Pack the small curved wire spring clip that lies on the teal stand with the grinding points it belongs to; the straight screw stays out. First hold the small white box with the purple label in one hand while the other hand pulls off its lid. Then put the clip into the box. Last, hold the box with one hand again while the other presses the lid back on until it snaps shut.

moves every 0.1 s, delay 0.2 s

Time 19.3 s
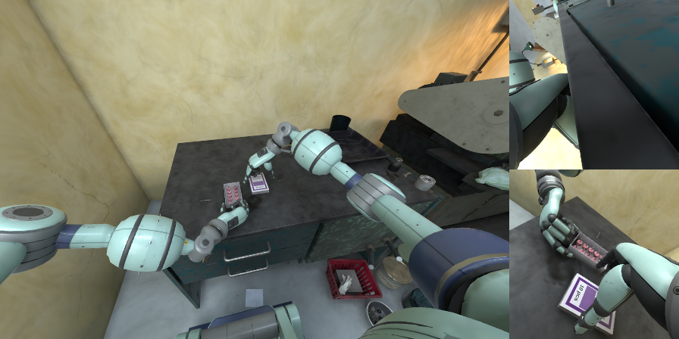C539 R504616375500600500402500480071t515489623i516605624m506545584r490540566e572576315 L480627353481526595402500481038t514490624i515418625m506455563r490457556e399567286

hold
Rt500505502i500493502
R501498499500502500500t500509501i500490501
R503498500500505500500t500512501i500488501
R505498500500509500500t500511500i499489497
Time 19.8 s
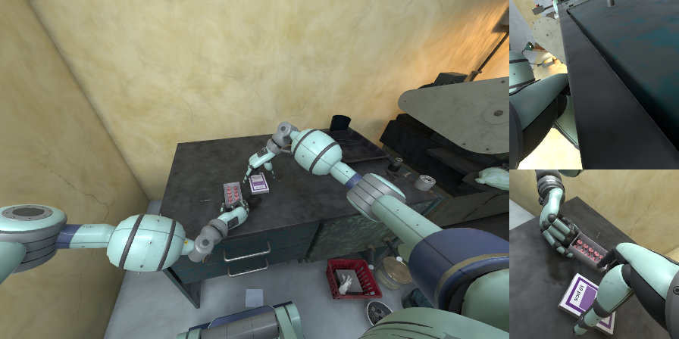C539 R504615375500600500402500480070t515489623i516604624m506543575r490540566e572576315 L480627353481526595402500481038t514490624i515418625m506455563r490457556e399567286

R506498500501513500500t500508500i499490492
R507497501501516500500t500504499i500490488e508501497
R508497502500518500500t500501497i501491485e509500497
R508497502500519501500t500504494i501491490
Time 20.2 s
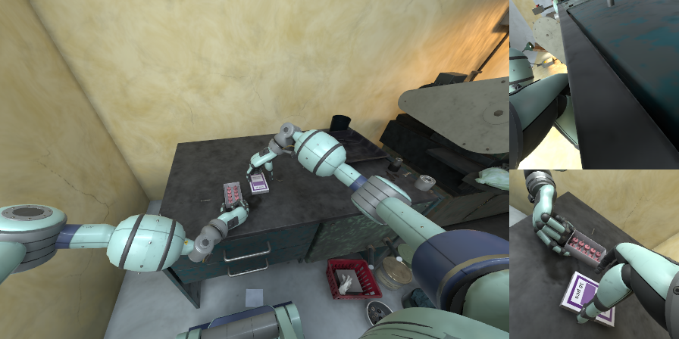C539 R506615376500600500400500490049t515502627i515589624m506543575r490540566e576578313 L480627353481526595402500481038t514490624i515418625m506455563r490457556e399567286

R508498502500519501500t500508488i501490495
R508498502500519500500t500511484i501490499
R508498501500519500500t500510487i501490500
R508497502500519500500t501510493i501495500
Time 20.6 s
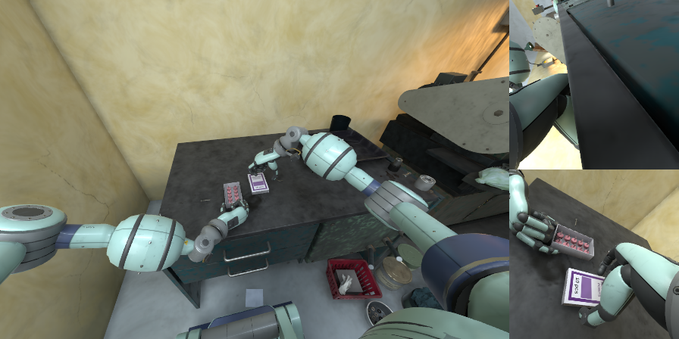C539 R509614377500600501402500521036t516508619i516575608m506543575r490540566e583579310 L480627353481526595402500481038t515490624i515418625m506455563r490457556e399567286

R508498502500519500500t501509498i500496500
R508499502500519500500t501510499
R508499502500519500500t500503500i500498499
R508500502500519500500t500503498i501492497m500500498r500500498
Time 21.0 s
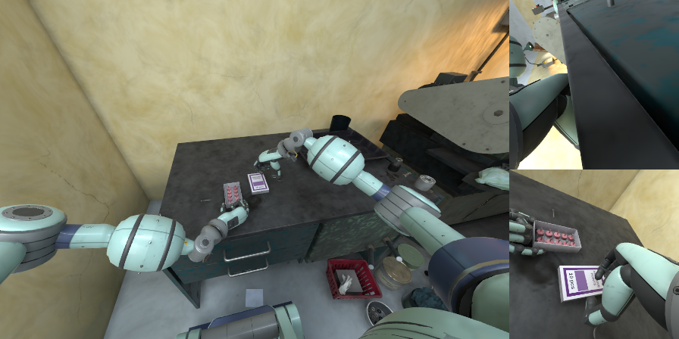C539 R513614379500600500412500548019t516521607i517566608m506543575r490540566e588580307 L480627353481526595402500481038t515490624i515418625m506455563r490457556e399567286

R508500501500519500500t500498500i500499500m500501500r500499500
R508501501500519500500t501502500r500500501
R508501502500519500500i500501501r500500501
R508502502501519500500t501507498i501494498m500500498r500501498
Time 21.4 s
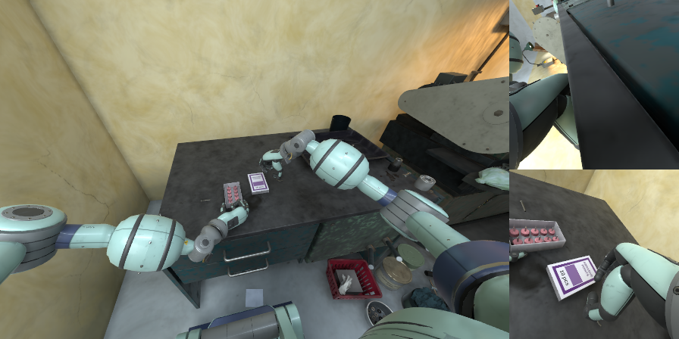C539 R516614380500600500429500571011t517526606i518561606m506543573r490540565e591581305 L480627353481526595402500481038t515490624i515418625m506455563r490457556e399567286

R508503502501519500500t500501500i500501500m500499500r500500499
R508504502500519500500t500501500r500500501
R508504502500518500500m500500501
R507504502500518500500r500500501
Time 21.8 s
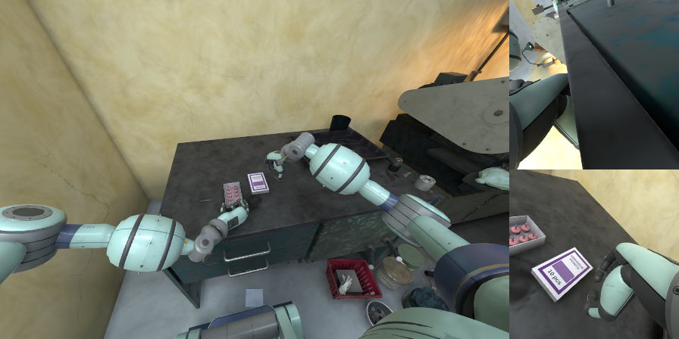C539 R520615381500600501452499588007t518530605i518560607m506544573r490541565e592583303 L480627353481526595402500481038t515490624i515418625m506455563r490457556e399567286

R507505501500519500500
R508505501500519500500
R509505502500519500500
R508505503500519499500
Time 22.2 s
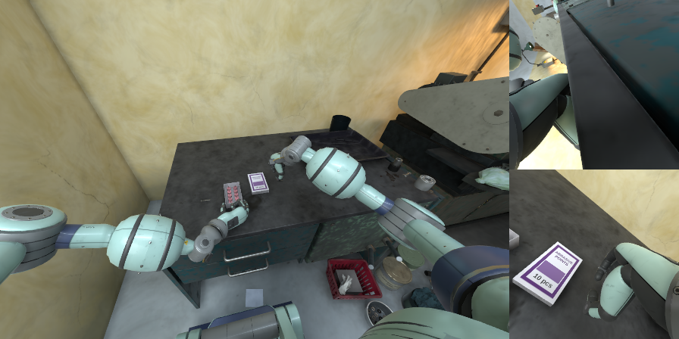C539 R523617382500600500478500598009t517529606i518564608m506543574r490540566e590586303 L480627353481526595402500481038t515490624i515418625m506455563r490457556e399567286

R508505502500519499500
R507504501500517500500e486501505
R507504501500516500500
R506503502500513500500
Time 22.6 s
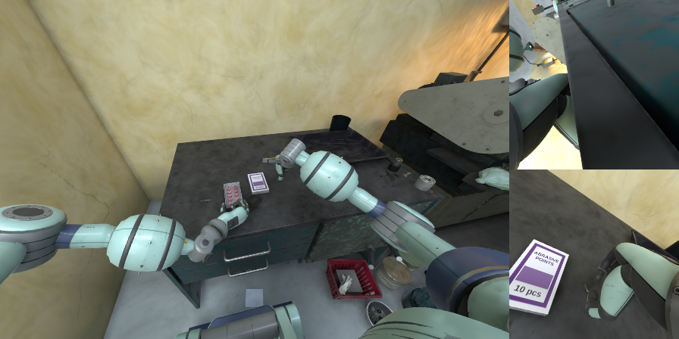C539 R526620384500600500507500600009t517529606i518564608m506543574r490540566e586589303 L480627353481526595402500481038t515490624i515418625m506455563r490457556e399567286

R503502500500509500500
hold
R501499499
hold
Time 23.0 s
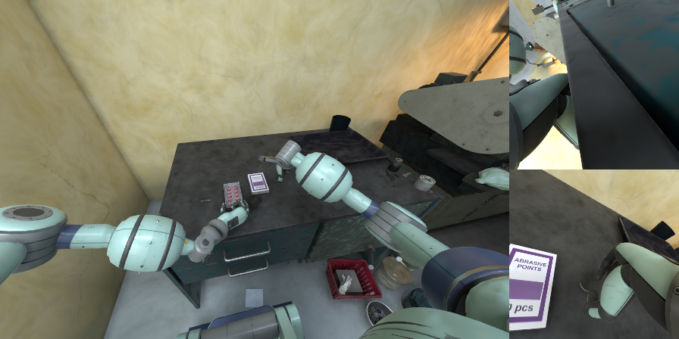C539 R528622385499600500525500597009t517529606i518564608m506543574r490540566e583589303 L480628353481526595402500481038t515490624i515418625m506455563r490457556e399567286

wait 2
R501501500
R501503500
R500505500
R499505500
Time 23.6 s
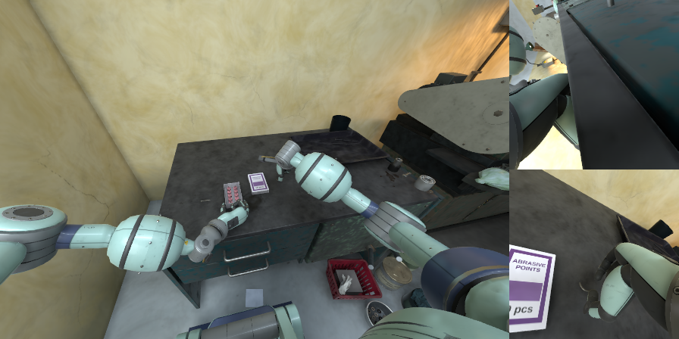C539 R529622385500600500527500596009t517529606i518564608m506543574r490540566e583589303 L480628353481526595402500481038t515490624i515418625m506455563r490457556e399567286

R500504500500501500500
R500504500
R500504500
R500504500
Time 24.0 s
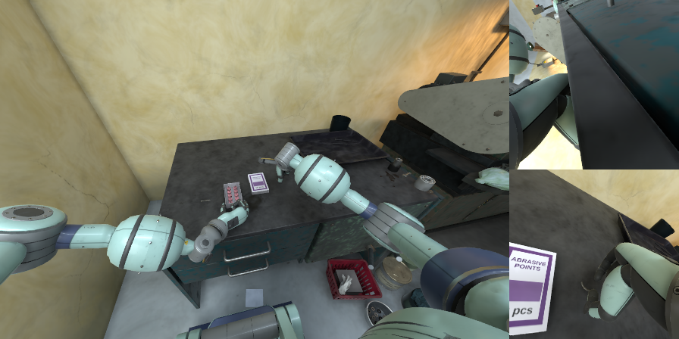C539 R529624385500600500527500596009t517529606i518564608m506543574r490540566e582590303 L480628353481526595402500481038t515490624i515418625m506455563r490457556e399567286

R500504500
R500505499
R500504499
R500504500
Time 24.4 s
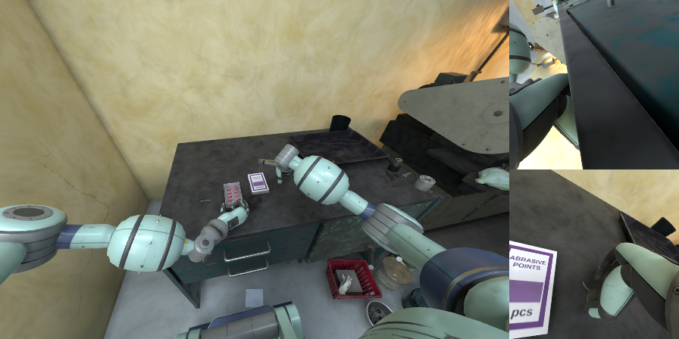C539 R529626386500600500528500596009t517529606i518564608m506543574r490540566e582591303 L480628353481526595402500481038t515490624i515418625m506455563r490457556e399567286

R500504500
R500504499
R501504499
R501504499
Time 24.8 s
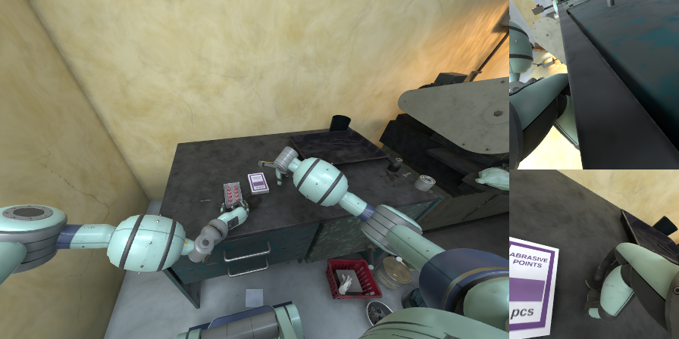C539 R528629386500600500528500596009t517529606i518564608m506543574r490540566e581591303 L480628353481526595402500481038t515490624i515418625m506455563r490457556e399567286

R500504499
R500505499
R500499498 L500499499
hold
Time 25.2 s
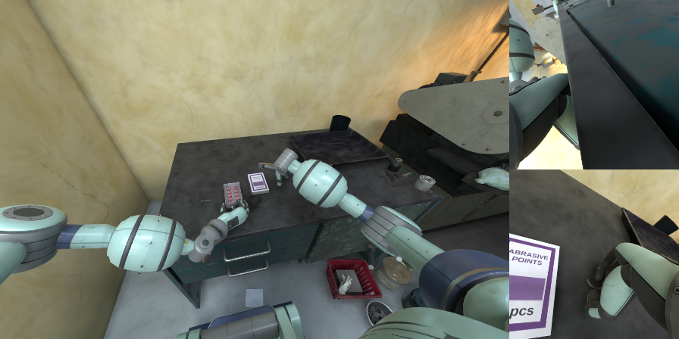C539 R529630386500600500528500596009t517529606i518564607m506543574r490540566e581592302 L480628353481526595402500481038t515490624i515418625m506455563r490457556e399567286

hold
hold
hold
Ri499500501
R500499499t500502501i500498501
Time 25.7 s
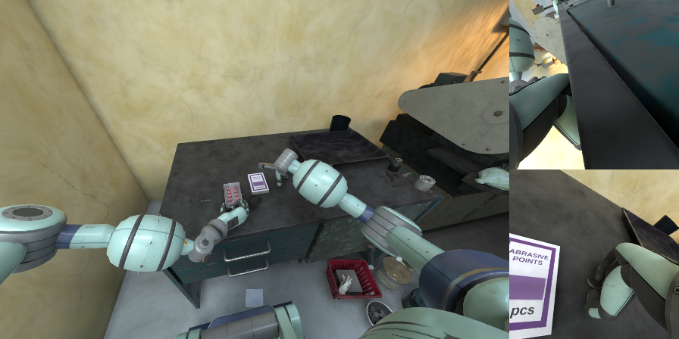C539 R529630386500600500528500596009t517529606i518564607m506543574r490540566e581592302 L480627353481526595402500481038t515490624i515418625m506455563r490457556e399567286

Rt500505500i500496500
Ri501495500
Ri501495500
Rt500502500i500495500
Ri500495500
Rt500502500i500495500
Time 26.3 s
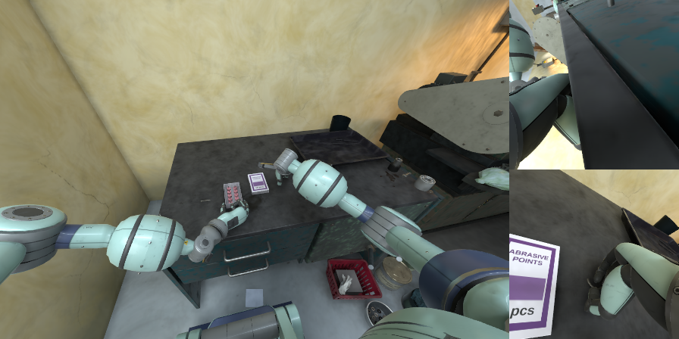C539 R529630386500600500528500596003t517534606i518560608m506543574r490540566e581592302 L480627353481526595402500481038t515490624i515418625m506455563r490457556e399567286

Rt500502500i500495500
Rt500503500i500496500
Rt500503500i500497500
R500500499t500503500
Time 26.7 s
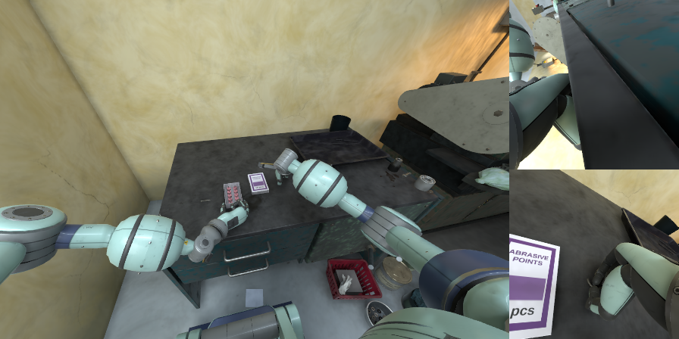C539 R529630386500600500528500596000t517536606i519555608m506543574r490540566e581592302 L480627353481526595402500481038t515490624i515418625m506455563r490457556e399567286

Rt500501499i500498499
Rt501503498i501496498m500500498r500500497
Rm500500497
Rt501504498m500500497r500500497
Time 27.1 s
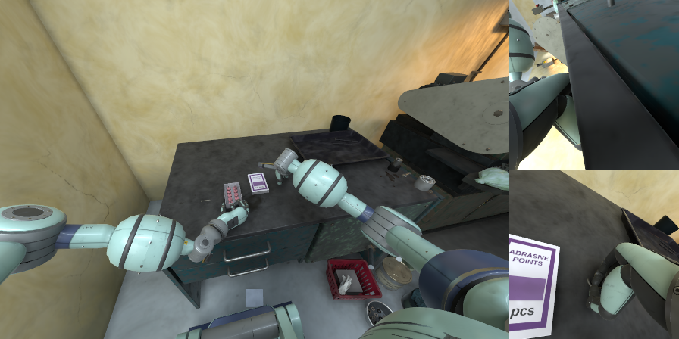C539 R528630386500600500528500596000t517538607i519552608m506543574r490540566e581592302 L480627353481526595402500481038t515490624i515418625m506455563r490457556e399567286

R500498499t500504498m500500497r500500497
R500495499
R500492499m500500497r500500497
R501490499501500499500
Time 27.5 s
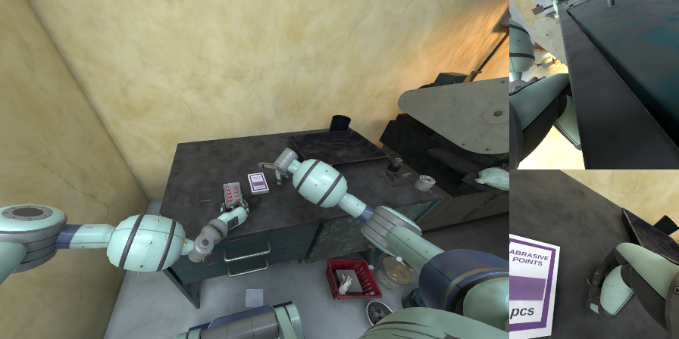C539 R528630386500600500528500596000t518537607i519552608m506544571r490540563e581592302 L480627353481526595402500481038t515490624i515418625m506455563r490457556e399567286

R501487499m500500497r500501497
R500485499500500500500
R500486499m500500497
R500492499m500501498r500501499
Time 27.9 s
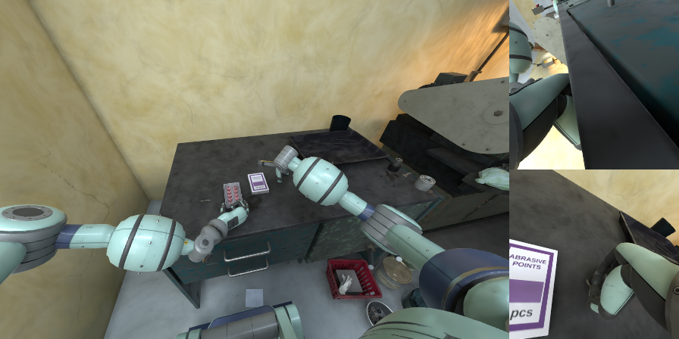C539 R529627386501600500527499596000t518538606i519552608m506544568r490540560e581591303 L480627353481526595402500481038t515490624i515418625m506455563r490457556e399567286

hold
hold
R495496496500498500500
R488492493500497500500
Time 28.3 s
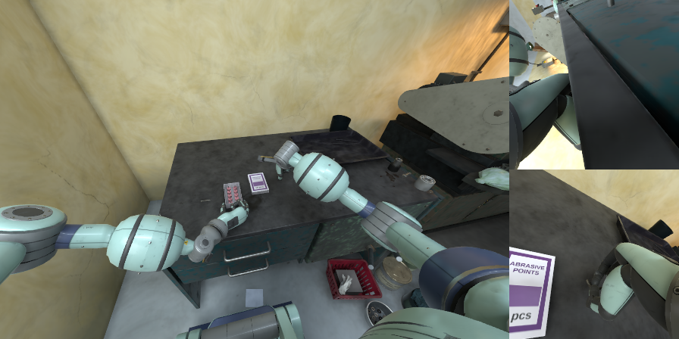C539 R528623386500600500527500596000t518538606i519552608m506544565r490542558e581590304 L480627353481526595402500481038t515490624i515418625m506455563r490457556e399567286

R479487490500494500500
R471484487500492500500
R464487483500490500500
R457491480500488500500e477499508
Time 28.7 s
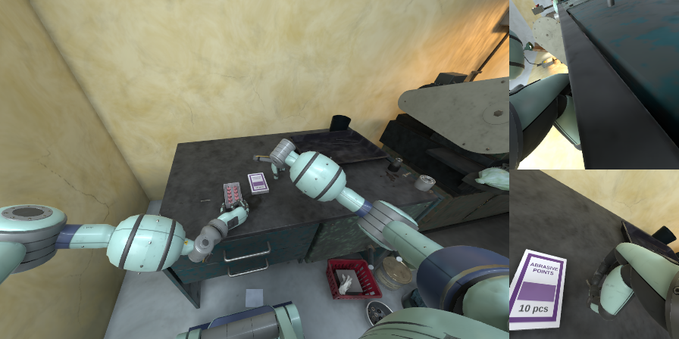C539 R523620384500600500523500597000t518538606i519552608m506544565r490542558e580590305 L480627353481526595402500481038t515490624i515418625m506455563r490457556e399567286

R455495479500487500500e476499507
R454497479500487500500e474501505
R454500479500487500500e472502504
R455501479500488500500e472502503
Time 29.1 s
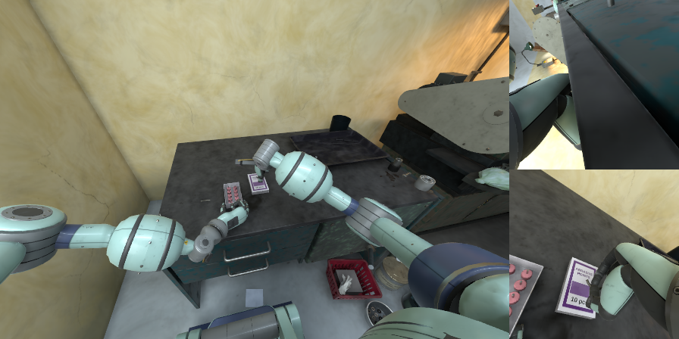C539 R504616376500600500504500600000t518538606i519552608m506544565r490542558e572590307 L480627353481526595402500481038t515490624i516418625m506455563r490457556e399567286

R460503481500489501500
R466506484500490501500
R476507488500493500500
R484506491500495500500
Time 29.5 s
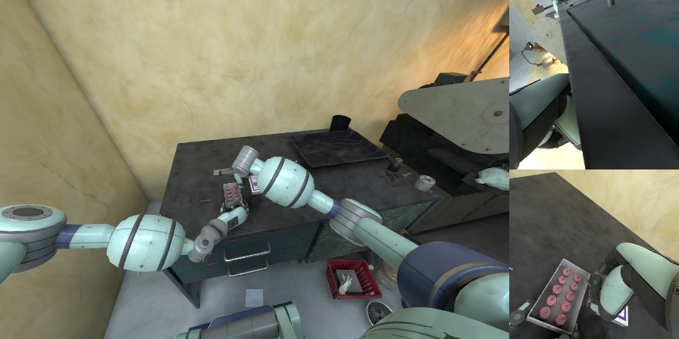C539 R485617368500600500486500599000t518538606i519552608m506544565r490542558e562591308 L480627353481526595402500481038t515490624i516418625m506455563r490457556e399567286

R492503495
R498501498
hold
hold
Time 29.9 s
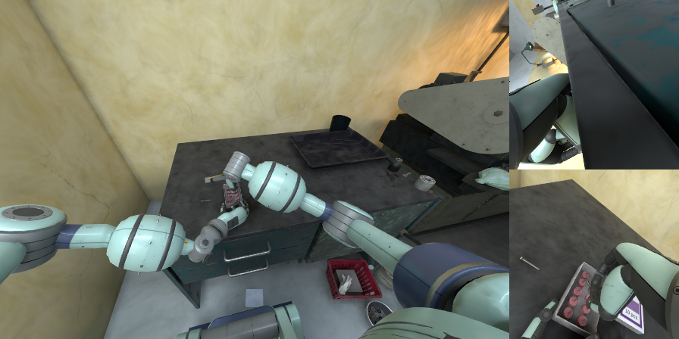C539 R479619365500600500480500598000t518538606i519552608m506544565r490542558e558592307 L480627353481526595402500481038t515490624i515418625m506455563r490457556e399567286

R500505499
R499510499500501500500
R499511499
R500508499
R500504499
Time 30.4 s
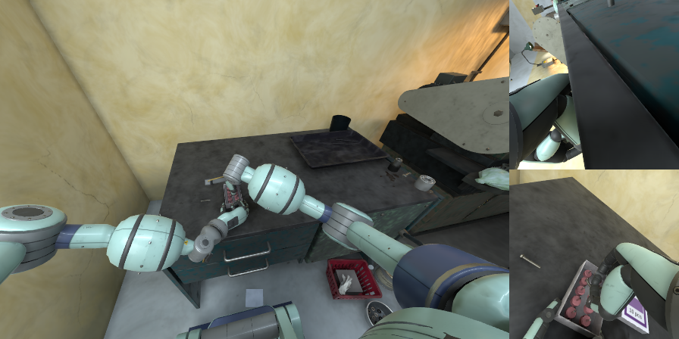C539 R479622365500600500481500598000t518538606i519552608m506544565r490542558e558593307 L480627353481526595402500481038t515490624i515418625m506455563r490457556e399567286

hold
hold
Rt500503499
Rt500501499i500499499
Rt500499500i500501500
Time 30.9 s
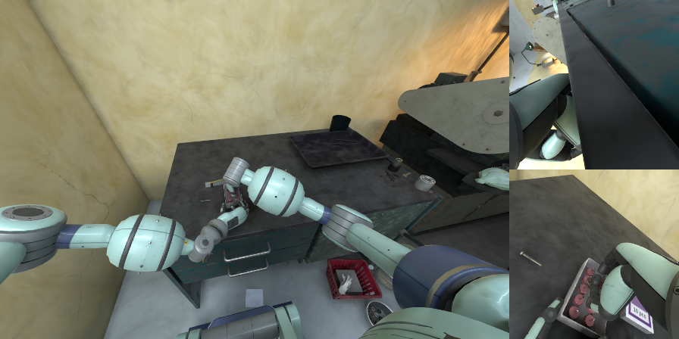C539 R478624365500600500481500598000t518538606i519552608m506544565r490542558e558594306 L480627353481526595402500481038t515490624i516418625m506455563r490457556e399567286

hold
Rt500498500i500501500
Rt500497500i499505500m500499503r500499502
Rt500493502i499508500m500499506r500499505
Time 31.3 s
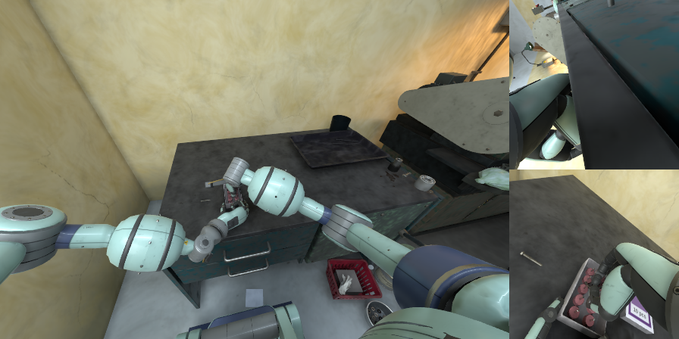C539 R478624365500600500481500598000t518537606i519553608m507544565r490542558e557594306 L480627353481526595402500481038t515490624i516418625m506455563r490457556e399567286

Rt500495501m500500506r500499506
Rt500498500m500500505r500499505
Rt500501499m500500504r500499504
hold
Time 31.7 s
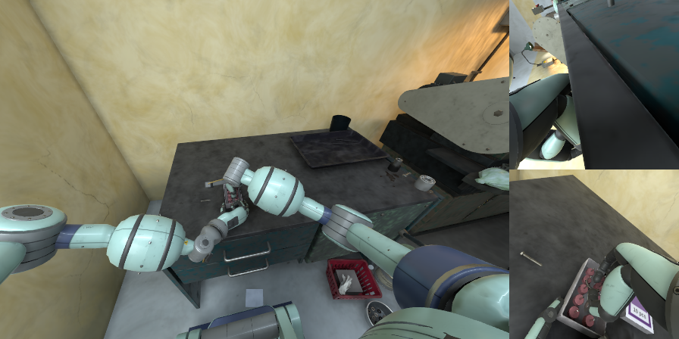C539 R478624365500600500481500598006t518531607i518560608m507544570r490541563e557594306 L480627353481526595402500481038t515490624i515418625m506455563r490457556e399567286

hold
R501498499
hold
R500497499m500500501
R500495499
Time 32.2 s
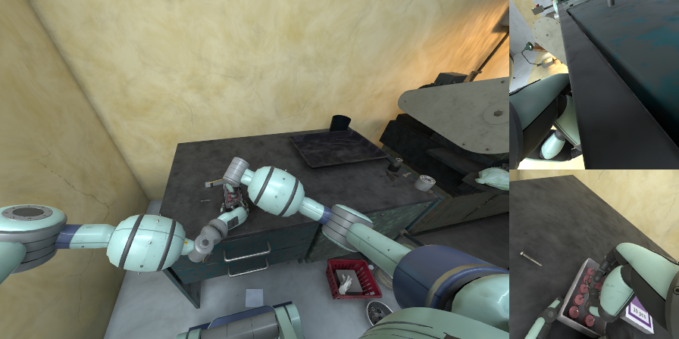C539 R478624365500600500481500598005t517532607i518561608m507543574r490540566e558594306 L480627353481526595402500481038t515490624i516418625m506455563r490457556e399567286

R500490499
R500482499
R501477500500498500500
R504480502500492500500
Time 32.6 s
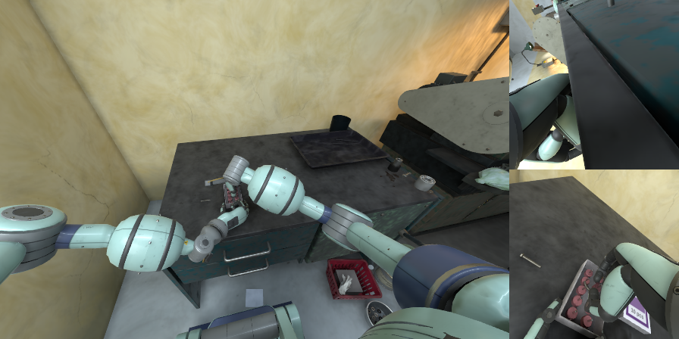C539 R478622365500600500481500598005t517532607i518561608m507543574r490540566e557593306 L480627353481526595402500481038t515490624i515418625m506455563r490457556e399567286

R508486504500487500500e512488508
R511493505499483500500
R511498505499481500500
R511500505500481501500
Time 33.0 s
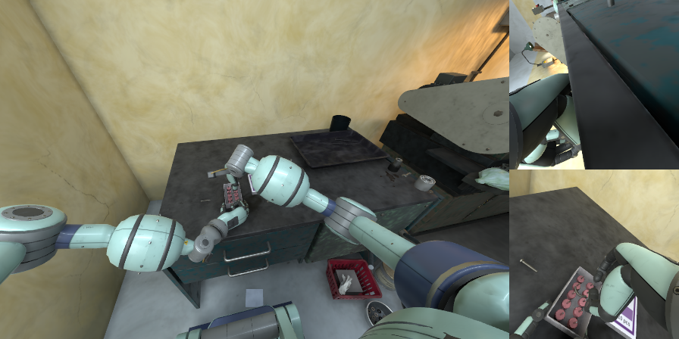C539 R480614367500600500470500596005t517532607i518561608m507543574r490540566e561589309 L480627353481526595402500481038t515490624i516418625m506455563r490457556e399567286

R511499506500482501500
R511499506500482500500
R511499506500481500500
R511500505500481500500
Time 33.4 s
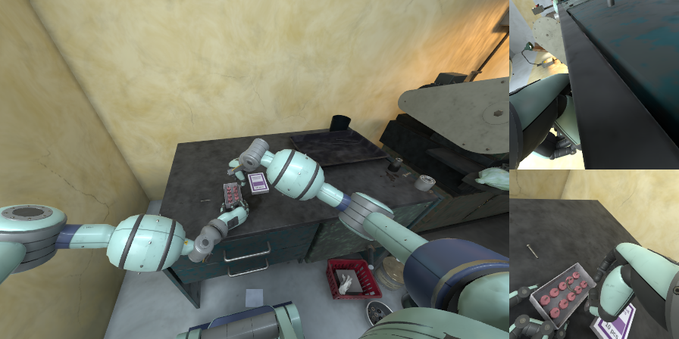C539 R485614369500600500445500584005t517532607i518561608m507543574r490540566e569587310 L480627353481526595402500481038t515490624i516418625m506455563r490457556e399567286

R511500505500481500500
R510500505500481501500
R511499506500481501500
R511499506500481500500
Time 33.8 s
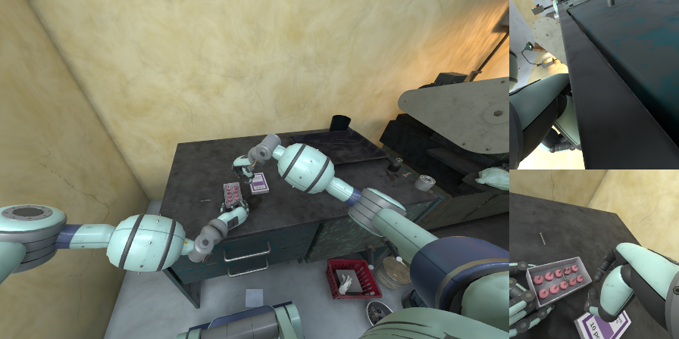C539 R489614372500600500424500565005t517532607i518561608m507543574r490540566e574584310 L480627353481526595402500481038t515490624i516418625m506455563r490457556e399567286

R511500505500482500500
R510500505500481500500
R511499505500481500500
R511499505500481500500
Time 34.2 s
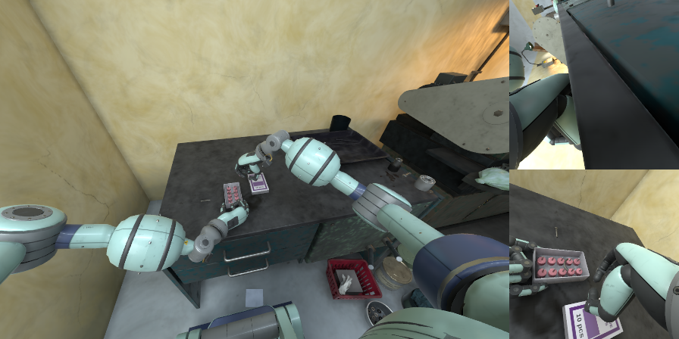C539 R494614375500600500409500541005t517532607i518561608m507543574r490540566e576581311 L480627353481526595402500481038t515490624i515418625m506455563r490457556e399567286

R511500505500481500500
R510499505500481500500
R510499504500482500500
R510499504501483500500
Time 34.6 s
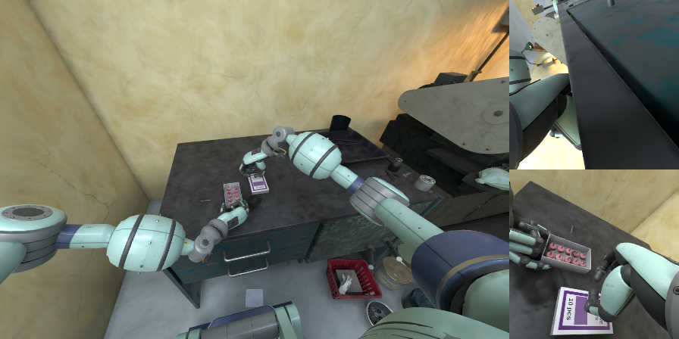C539 R498615377500600500401500517005t517532607i518561608m507543574r490540566e574578314 L480627353481526595402500481038t515490624i516418625m506455563r490457556e399567286

R509500503501485500500
R507499502500488499500
R505499500500492499500
R502498499500496500500
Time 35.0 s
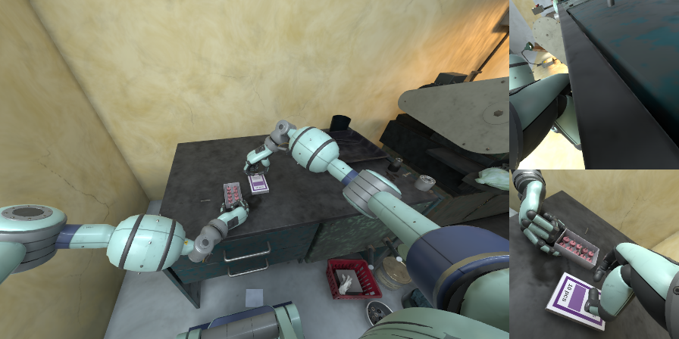C539 R502615380499600500401499488005t517532607i518561608m507543574r490540566e569574316 L480627353481526595402500481038t515490624i516418625m506455563r490457556e399567286

hold
hold
hold
Rt500499501i499502502
